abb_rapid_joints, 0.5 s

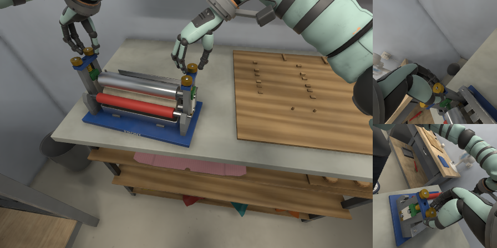R joints 105 40 -52 67 147 -104 -20, 584 -14 175, 4 5 -100, -28 96 3, 27, tips 12 19 105, 18 58 106, 4 58 106. L joints 125 52 -95 68 129 -134 161, 662 255 175, 1 1 -100, -24 -97 -1, 26, tips 13 -20 105, 18 -58 106, 3 -59 106. Torso joints 125. Base. Head 0 34. Camera 234 0 401, 62 0 -78, 0 -100 0
T_ROB_R: MoveAbsJ [104.5,39.5,-51.5,67.2,147.4,-104.3,-20.2], vmax, fine, tool0;
T_ROB_R: g_MoveTo 26.5;
T_ROB_R: Set_thumb [12.3,19.3,104.9];
T_ROB_R: Set_index [17.9,58.4,105.8];
T_ROB_R: Set_middle [3.7,58.4,105.6];
T_ROB_L: MoveAbsJ [124.5,51.5,-94.8,67.9,129.4,-133.7,161.0], vmax, fine, tool0;
T_ROB_L: g_MoveTo 26.0;
T_ROB_L: Set_thumb [12.9,-19.9,104.7];
T_ROB_L: Set_index [17.7,-58.4,105.8];
T_ROB_L: Set_middle [3.4,-58.6,105.8];
Set_torso [125.4];
Set_base [0.0,0.0,0.0];
Set_head [0.0,34.4];

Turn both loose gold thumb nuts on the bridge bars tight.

T_ROB_R: MoveAbsJ [103.5,45.6,-53.5,79.9,133.6,-89.5,-3.9], vmax, fine, tool0;
T_ROB_R: g_MoveTo 3.2;
T_ROB_R: Set_thumb [13.9,34.1,102.3];
T_ROB_R: Set_index [17.1,47.7,103.9];
T_ROB_R: Set_middle [3.7,51.5,104.6];
T_ROB_L: MoveAbsJ [119.6,58.4,-85.2,78.8,116.1,-125.3,142.7], vmax, fine, tool0;
T_ROB_L: g_MoveTo 4.3;
T_ROB_L: Set_thumb [13.2,-28.2,102.8];
T_ROB_L: Set_index [17.8,-49.3,104.2];
T_ROB_L: Set_middle [3.5,-52.0,104.1];
Set_base [0.0,0.1,0.0];
